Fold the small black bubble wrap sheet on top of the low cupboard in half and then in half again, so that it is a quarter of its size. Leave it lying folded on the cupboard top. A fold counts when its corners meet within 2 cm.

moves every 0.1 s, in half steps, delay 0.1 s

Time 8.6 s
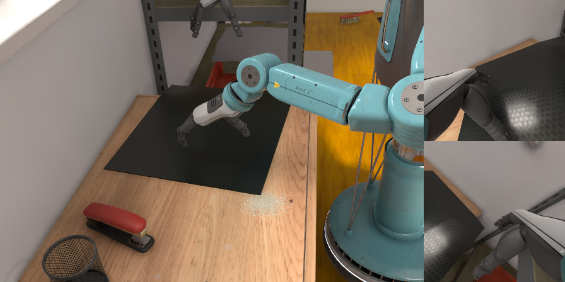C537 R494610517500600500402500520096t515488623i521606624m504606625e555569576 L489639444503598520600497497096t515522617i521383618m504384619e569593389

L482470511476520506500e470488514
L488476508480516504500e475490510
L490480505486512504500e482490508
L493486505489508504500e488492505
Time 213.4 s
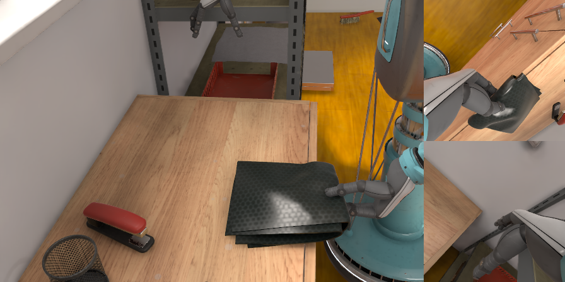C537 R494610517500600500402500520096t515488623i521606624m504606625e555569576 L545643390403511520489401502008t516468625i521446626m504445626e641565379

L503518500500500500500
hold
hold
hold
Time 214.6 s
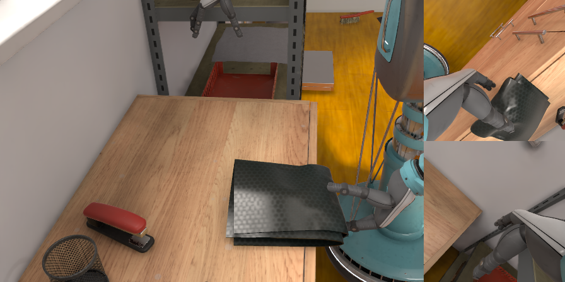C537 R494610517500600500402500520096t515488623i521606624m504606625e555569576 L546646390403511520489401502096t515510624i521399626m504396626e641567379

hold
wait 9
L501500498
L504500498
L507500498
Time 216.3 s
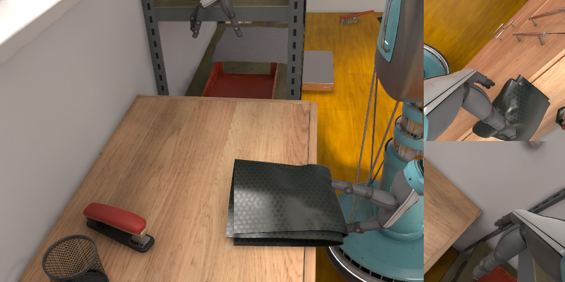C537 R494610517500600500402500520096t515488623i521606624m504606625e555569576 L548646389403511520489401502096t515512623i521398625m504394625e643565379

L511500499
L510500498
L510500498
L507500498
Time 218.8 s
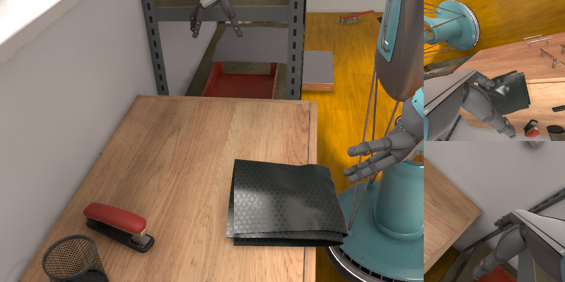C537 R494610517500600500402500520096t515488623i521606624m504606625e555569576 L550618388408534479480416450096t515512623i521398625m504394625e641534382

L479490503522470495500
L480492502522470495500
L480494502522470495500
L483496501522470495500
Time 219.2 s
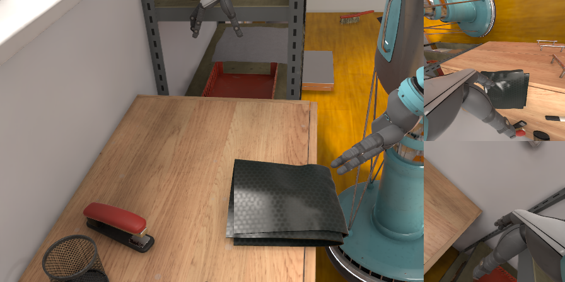C537 R494610517500600500402500520096t515488623i521606624m504606625e555569576 L546616388416542466490426434096t515512623i521398625m504394625e642541380

L486498501524472497500
L486498501524472497500
L484498500524472497500
L484498500525472495500
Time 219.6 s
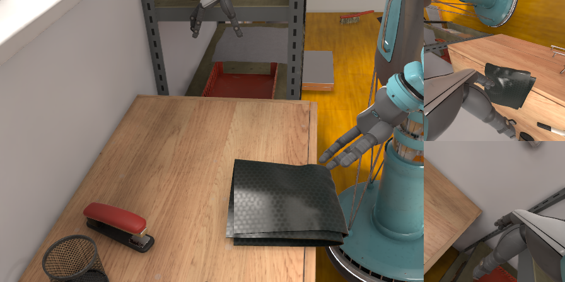C537 R494610517500600500402500520096t515488623i521606624m504606625e555569576 L543616388426551457504438421096t515512623i521398625m504394625e641546378

L487498500525472495500
L489498501524472494500
L487498500524472494500
L488500498525472495500
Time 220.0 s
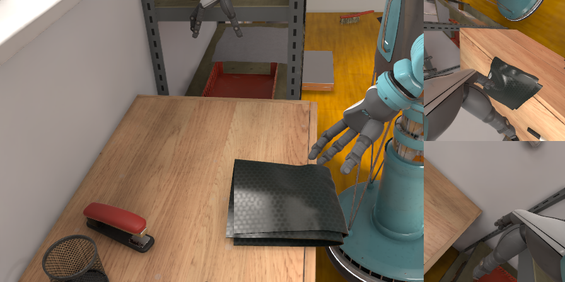C537 R494610517500600500402500520096t515488623i521606624m504606625e555569576 L540616388437562452519453414096t515512623i521398625m504394625e638549376

L488500498525472495500
L488498498525472492500
L486498498525472492500
L487500497525472492500
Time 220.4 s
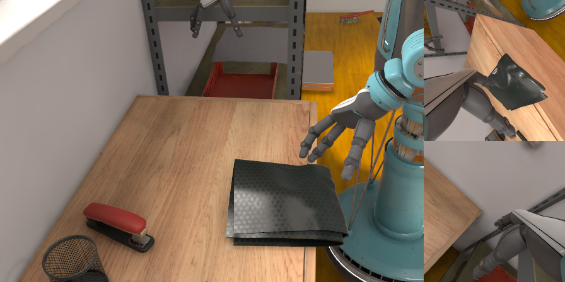C537 R494610517500600500402500520096t515488623i521606624m504606625e555569576 L538616387451573453536468412096t515512623i521398625m504394625e634551375

L487500497524472494500
L487500497524472494500
L486502498525474492500
L487506497525472492500
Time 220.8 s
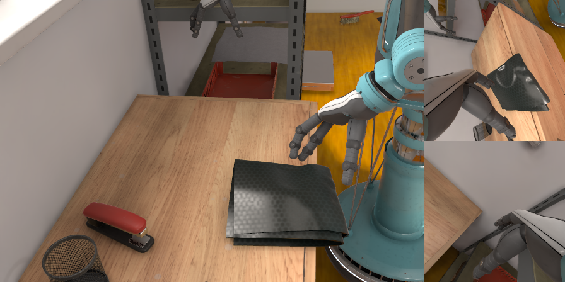C537 R494610517500600500402500520096t515488623i521606624m504606625e555569576 L536617387464583458552481417096t515512623i521398625m504394625e631552373

L487508497525472492500
L487510497523472491500
L485512495523472491500
L487516497523472491500e481510494
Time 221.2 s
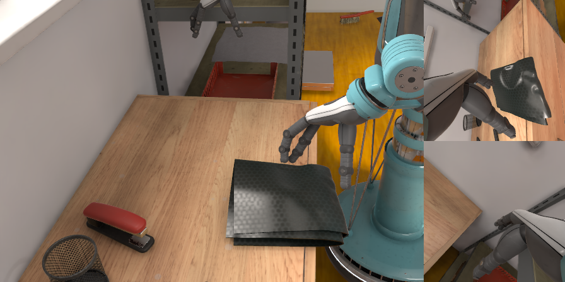C537 R494610517500600500402500520096t515488623i521606624m504606625e555569576 L534619387477592468567491427096t515512623i521398625m504394625e626553372

L488516495523472491500e481510494
L488518495523472491500e478506495
L487518494523472491500e478504495
L488520495522474490500e480510496
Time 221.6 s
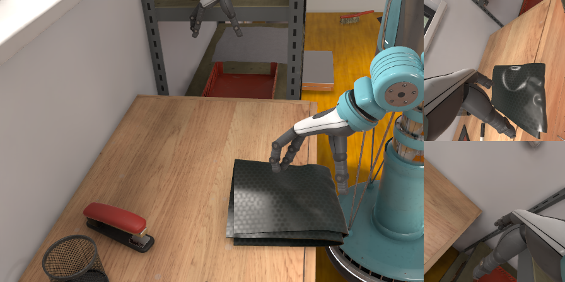C537 R494610517500600500402500520096t515488623i521606624m504606625e555569576 L532623386489598481581498441096t515512623i521398625m504394625e622554371

L487518497522474490500e480506496
L490518497521478491500
L493516496516482493500
L494512498512486495500
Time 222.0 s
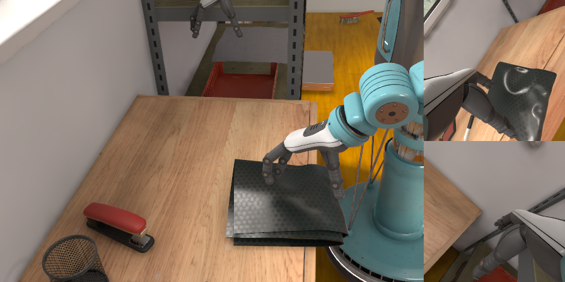C537 R494610517500600500402500520096t515488623i521606624m504606625e555569576 L530627386498600495590500456096t515512623i521398625m504394625e618556370

L496506499508490497500
hold
L500502500500498500500
hold
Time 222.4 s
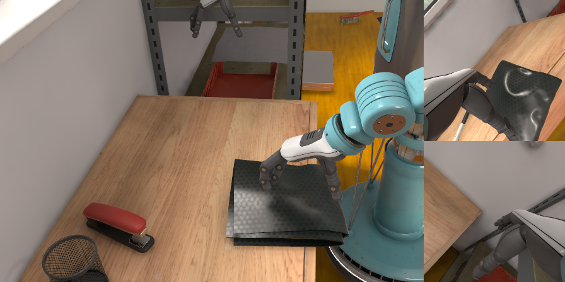C537 R494610517500600500402500520096t515488623i521606624m504606625e555569576 L529628386500600500592500462096t515512623i521398625m504394625e617556370

L500500500
L500504500498500499500
L500516500498500493500
L497528500498500490500
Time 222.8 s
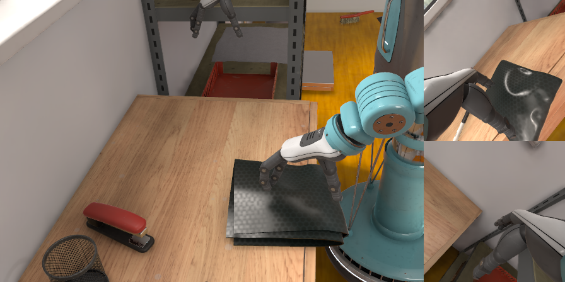C537 R494610517500600500402500520096t515488623i521606624m504606625e555569576 L529629386501600500593499462096t515512623i521398625m504394625e616555370

L497536500497500492500
L499540502497500495500
L500540500498500499500
L500538500500500503500
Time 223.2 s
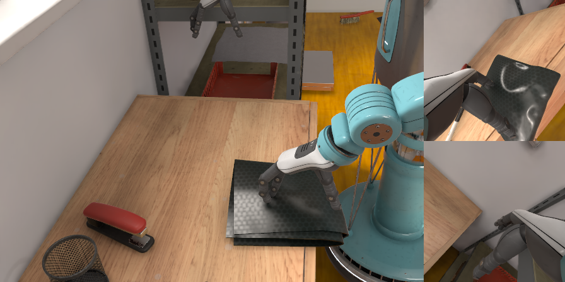C537 R494610517500600500402500520096t515488623i521606624m504606625e555569576 L529637386506600498592493462096t515512623i521398625m504394625e610555369

L501532498502500504500e493510499
L503524500502500507500e500510500
L504514498504500511500e507510501
L510510498505500512500e524510502
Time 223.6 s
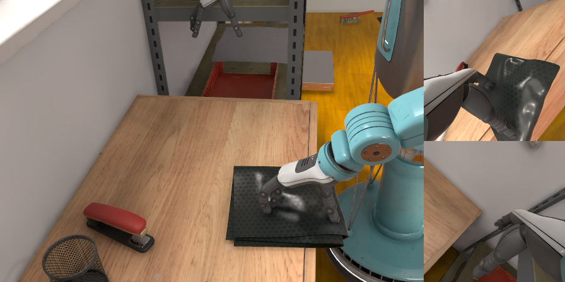C537 R494610517500600500402500520096t515488623i521606624m504606625e555569576 L529643386502600499593497462096t515512623i521398625m504394625e610557369

L512508495505500515500
L517510496507500516500
L517510496508500518500
L514512496508500518500
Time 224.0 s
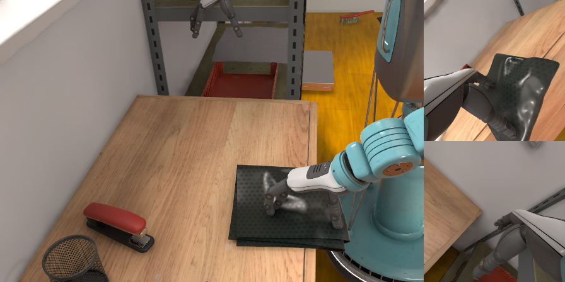C537 R494610517500600500402500520096t515488623i521606624m504606625e555569576 L532645385490599504592511463096t515512623i521398625m504394625e618562370

L510512498507500519500
L504512498507500519500
L501512498507500516500i501496499
L500512500507502516500i501495498
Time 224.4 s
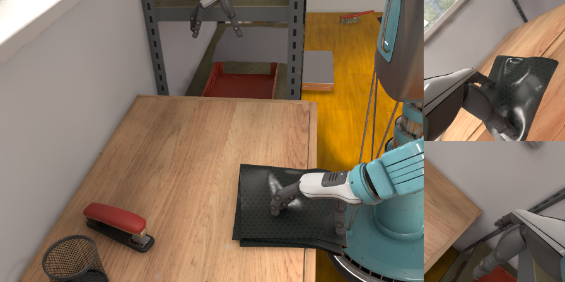C537 R494610517500600500402500520096t515488623i521606624m504606625e555569576 L533647385478597509590524464096t515512623i521398625m504394625e627574375

L500510500505500515500i501495498
L499506502505500512500
Li500500501
hold
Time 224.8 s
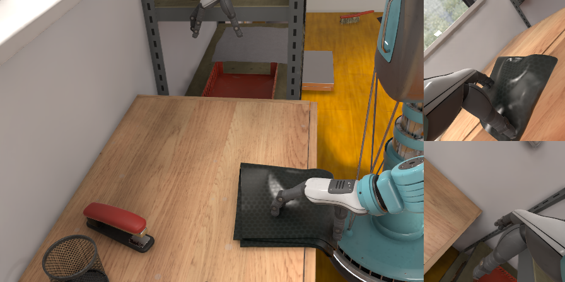C537 R494610517500600500402500520096t515488623i521606624m504606625e555569576 L532648385468594513587534464096t515512623i522392623m504394625e631583379

L500500500
hold
hold
hold
L500504500502500504500
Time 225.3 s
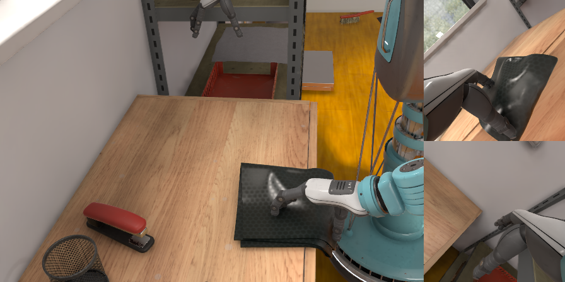C537 R494610517500600500402500520096t515488623i521606624m504606625e555569576 L532648385468594513587534464096t515513623i521395624m504394625e631583379

L500506500504500511500
L501510498505500515500
L500510500507500516500
L497510500508500518500
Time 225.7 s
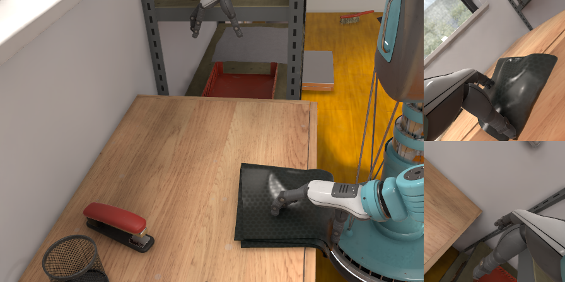C537 R494610517500600500402500520096t515488623i521606624m504606625e555569576 L532650385461591516584542465096t515513623i521395624m504394625e633592384

L499510502507500516500
L499510502507500514500
L500508500504500511500
hold
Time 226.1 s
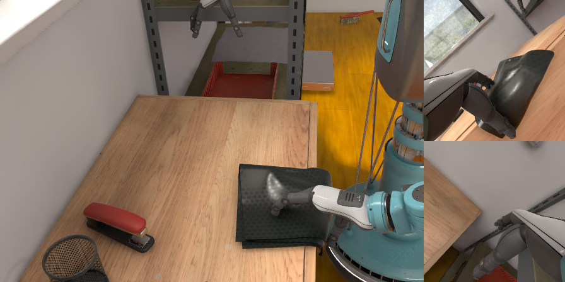C537 R494610517500600500402500520096t515488623i521606624m504606625e555569576 L531651386451585521578553468096t515513623i521395624m504394625e634600390

hold
hold
hold
Le500492494
Le499482486
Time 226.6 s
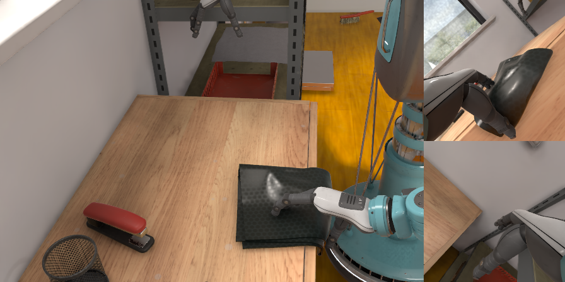C537 R494610517500600500402500520096t515488623i521606624m504606625e555569576 L531652386450584521578554468096t515513623i521395624m504394625e634600390

Le497474479
Le495470475
L500498500500500497500e494466474
L500494500498500490500e495454469
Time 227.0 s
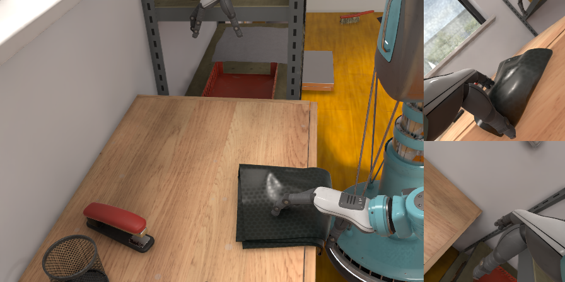C537 R494610517500600500402500520096t515488623i521606624m504606625e555569576 L531652385450584521578554468096t515513623i521395624m504394625e633594386

L501488498493500484500
L501488498490500478500
L501486498490500475500
L500484500489500472500
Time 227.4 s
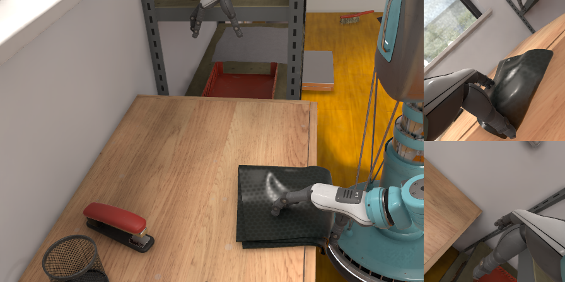C537 R494610517500600500402500520096t515488623i521606624m504606625e555569576 L532650385461591516584542465096t515513623i521395624m504394625e630580377

L500484500489500472500
L497484500490500475500
L496486502490500475500
L495486503490500475500
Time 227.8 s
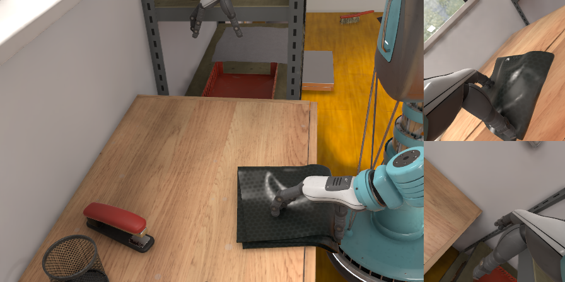C537 R494610517500600500402500520096t515488623i521606624m504606625e555569576 L532646385482598508591520463096t515513623i521395624m504394625e618560370

L495488503490500475500e431424491
L495488503490500475500e436436498
L493488505490500475500e439446503
L480490514493500478500
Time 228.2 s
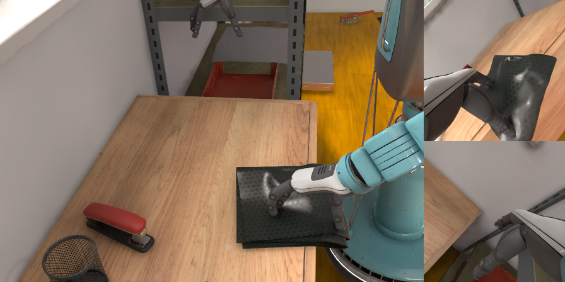C537 R494610517500600500402500520096t515488623i521606624m504606625e555569576 L532644385497600501592503462096t515512623i521395624m504394625e605546369

L466492524494500482500
L461494530496498489500
L463498528
L471498522498500499500
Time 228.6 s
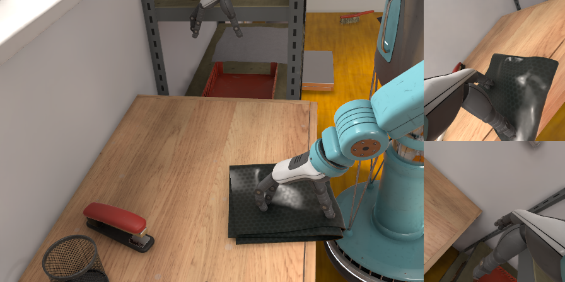C537 R494610517500600500402500520096t515488623i521606624m504606625e555569576 L526642390508600497592491462096t515512623i521395624m504394625e594545370

L480500514e483506501
L487500510e485496503
L489498504499498502500e479482506
L488496505e467468511
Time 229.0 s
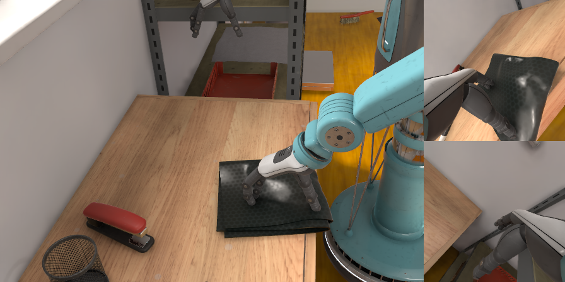C537 R494610517500600500402500520096t515488623i521606624m504606625e555569576 L521642393508600497592491462096t515512623i521395624m504394625e590544371

L485500514500500500500e450464518
L479502522e437466525
L474502525e433470529
L471502528e436478529
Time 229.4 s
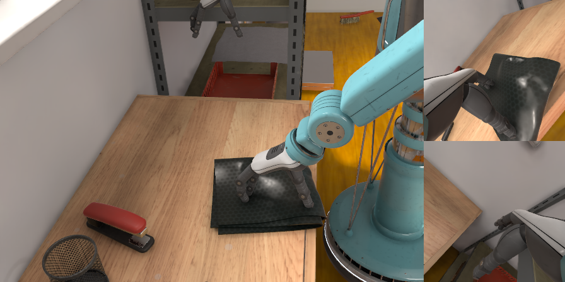C537 R494610517500600500402500520096t515488623i521606624m504606625e555569576 L517642396508600496592491462096t515512623i521395624m504394625e579537376

L466502531
L464500533
L463500534
L467500532
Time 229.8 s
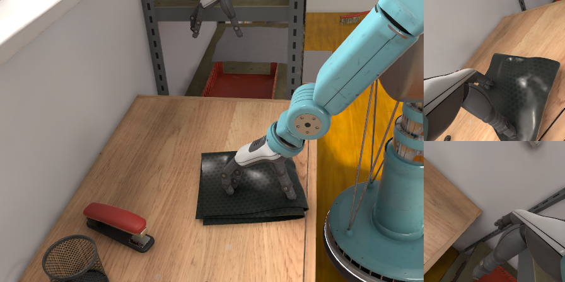C537 R494610517500600500402500520096t515488623i521606624m504606625e555569576 L510642403508600496592491462096t515512623i521395624m504394625e566533384

L472502526
L480496517
L491484508
L499470502
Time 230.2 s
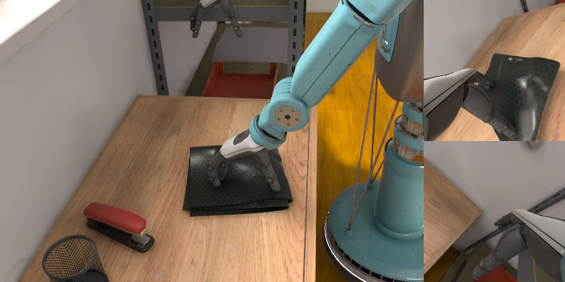C537 R494610517500600500402500520096t515488623i521606624m504606625e555569576 L505641408508600496592491462096t515512623i521395624m504394625e561531388

L500458500
L501452498e528474492
L507452495502500501500e532470493
L512452492e535470493
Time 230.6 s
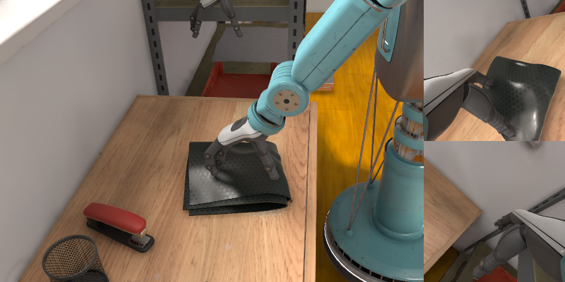C537 R494610517500600500402500520096t515488623i521606624m504606625e555569576 L505632407508600497592491462096t515512623i521395624m504394625e567526386

L515452492503500503500e539470491
L519454490502500504500
L520458488502500504500
L520464488
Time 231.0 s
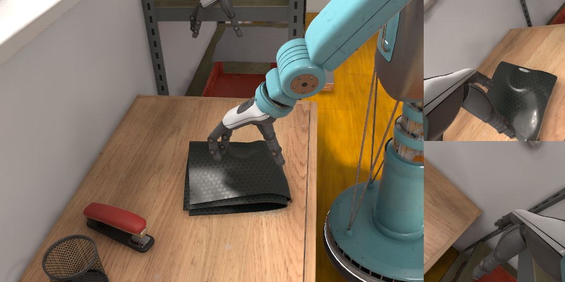C537 R494610517500600500402500520096t515488623i521606624m504606625e555569576 L508623406505600498593495462096t515512623i521395624m504394625e576520385

L516474490500502503500
L511484493
L505492497500500500500
hold
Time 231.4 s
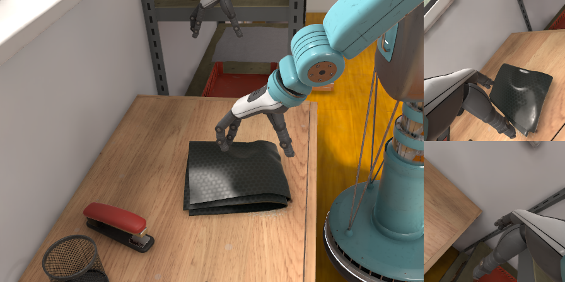C537 R494610517500600500402500520096t515488623i521606624m504606625e555569576 L511618404503600499592497462096t515512623i521395624m504394625e581518383

L500500500
hold
L501496496
L505486488502500501500
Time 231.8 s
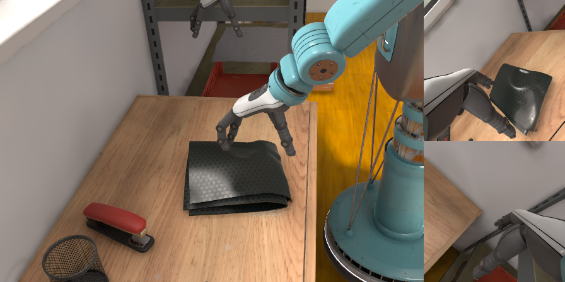C537 R494610517500600500402500520096t515488623i521606624m504606625e555569576 L511617403504600499592496462096t515512623i521395624m504394625e581518383

L511474478
L517462467500500503500
L519454459500500503500
L519450459
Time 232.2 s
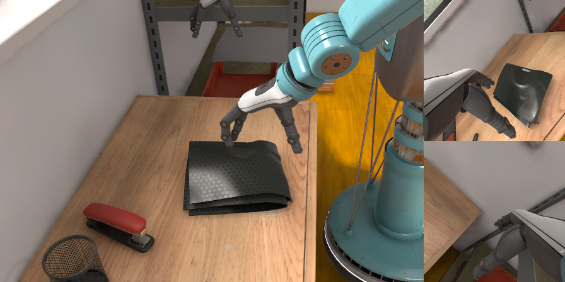C537 R494610517500600500402500520096t515488623i521606624m504606625e555569576 L514610397501600499592498462096t515512623i521395624m504394625e591518380

L518454460502500501500
L516460466
L512468474
L510476479500500500500
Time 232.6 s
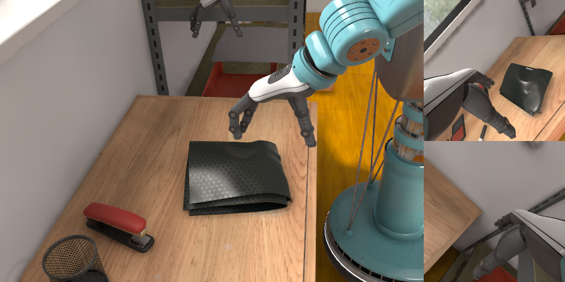C537 R494610517500600500402500520096t515488623i521606624m504606625e555569576 L518600389501600500592499462096t515512623i521395624m504394625e601517379

L506486487
L502494494
hold
hold
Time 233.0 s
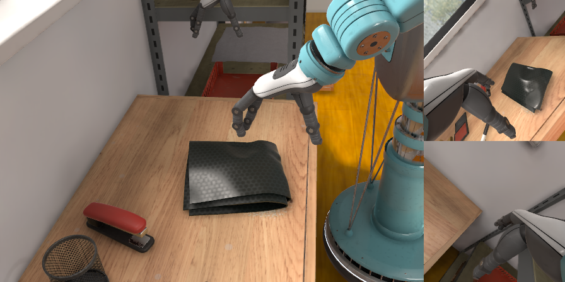C537 R494610517500600500402500520096t515488623i521606624m504606625e555569576 L519599388501600500592500462096t515512623i521395624m504394625e602517379

hold
hold
hold
hold
